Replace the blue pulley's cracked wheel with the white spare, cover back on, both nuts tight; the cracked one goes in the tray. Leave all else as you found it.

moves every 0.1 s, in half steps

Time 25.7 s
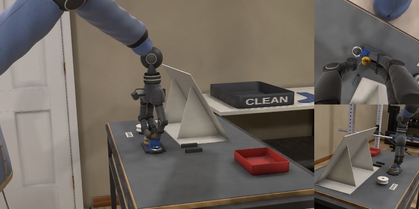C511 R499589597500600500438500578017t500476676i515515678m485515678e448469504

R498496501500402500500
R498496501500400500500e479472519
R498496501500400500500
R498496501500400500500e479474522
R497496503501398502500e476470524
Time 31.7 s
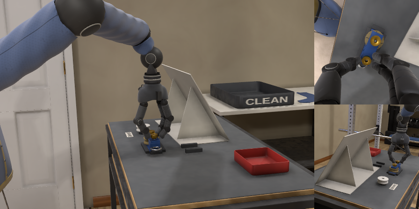C511 R499589597500600501587500550028t500474676i515525678m485524678e458485498

Re495488507
Rt500499500i500495500m500494500
Ri500495500m500494500
R498498501500498500500t500499499i500495500m500494500
Ri500495500m500499500
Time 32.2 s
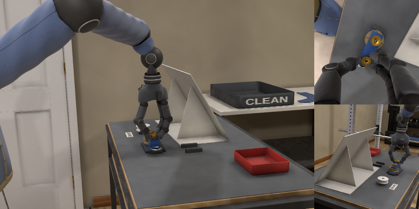C511 R500589597500600500586500551021t500474677i515517678m485517679e457483498

R497496503500498500500i500494500m500500499
R497498503500496500500t500501500i500499500m500497499
R497498503499488498500t500504499i500497498m500494498
R496498501499476498500t500507498i500496497m500492498
R496498501500448500500t500506498e492488506
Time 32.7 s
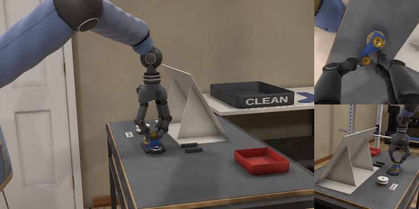C511 R499589597500600500578500563018t500475676i515515678m485516678e457482499

R497496500501418502500t500506498i500495498
R497496503500404500500t500506498i500494498m500492497e488478510
R498496501500402500500t500507498
R497496503500400500500e484474513
R497498500500400500500
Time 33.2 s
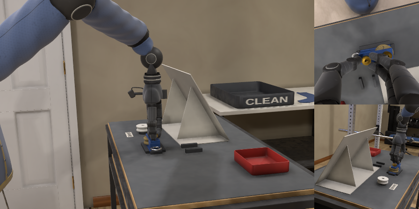C511 R499589598500600500499500600017t500476676i515515678m485515678e452476501

R497496500500402500500e481472515
R498496501500402500500
R498496501500400500500e481472518
R498496501500402500500
R498496501500402500500e479472519
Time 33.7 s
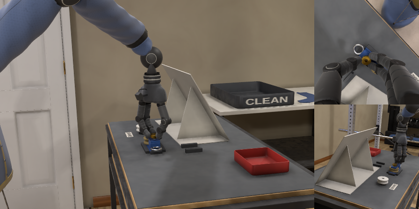C511 R499589597500600500419500559017t500476676i515515678m485515678e447467505

R498498501500402500500
R498496501500402500500
R498496501501398502500e479472522
R498496501501398502500
R497496503502398499500
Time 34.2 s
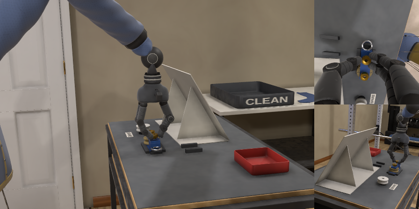C511 R499589597499600500405499468017t500476676i515515678m485515678e440459511

R497496503502398499500e473472527
R498496501500396500500
R498496504500396500500
R497496503500398500500e475476530
R498496501500398500500
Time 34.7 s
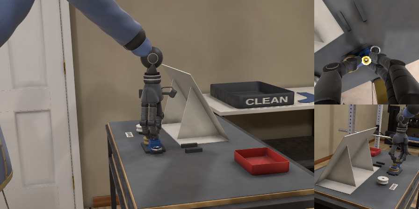C511 R499588597500600499473499404016t500476676i515515678m485514678e432451519

R498496501501398502500e473478534
R497496503503396500500
R497496503503398500500
R497498503500398500500e473482542
R498496504500398500500
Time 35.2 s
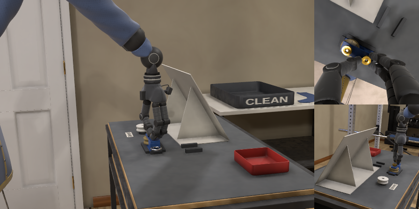C511 R499588597500600500565500424016t500476676i515516678m485515678e424445529

R497496503500402500500
R498496501501408502500
R498498501501442502500
R498496501500480500500
hold
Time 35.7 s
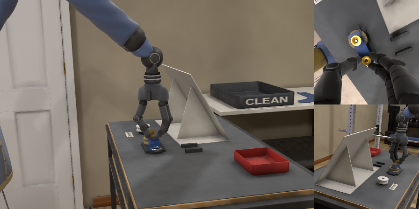C511 R499588597500600500595500469017t500476676i515516678m485515678e419442537

Rt500505498i500496499m500495498
Rt500504498i500497499
Rt500502500i500499500m500498500e513506487
R497498503500502500500t500499500i500501500m500501500
R497498503500512500500t500498500i500502500m500502500
R497498503500528500500t500497500i500503500m500503500
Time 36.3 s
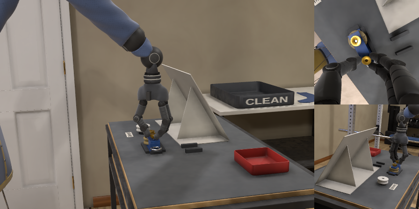C511 R499588597500600500594500465020t500474676i515517678m485516678e420442534

R497498503500560500500t500496500i500504500m500504500
R497498503500590500500t500498500
R498498501499602498500t500501500
R498498501499604498500t500503500i500504500m500505500
R498498504499602498500
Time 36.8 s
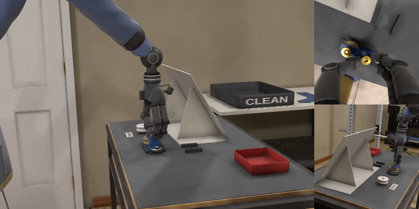C511 R499588597500600500541500409025t500473676i515521678m485521679e428447524

R497498503500602500500t500501500
R498498501500602500500e533530471
R498498501497602500500i500501500
R498498504497602500500
R498498504500602500500
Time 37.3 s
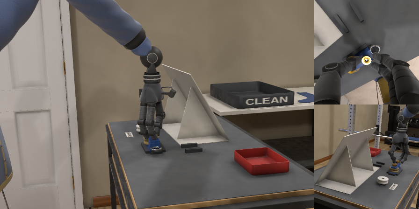C511 R499588598500600500447500415028t500474676i515525678m485524679e436455515

R498498501500602500500e531532475
R498498501497602500500
R497498503497602500500
R497500503499602498500e529534479
R498500501499602498500
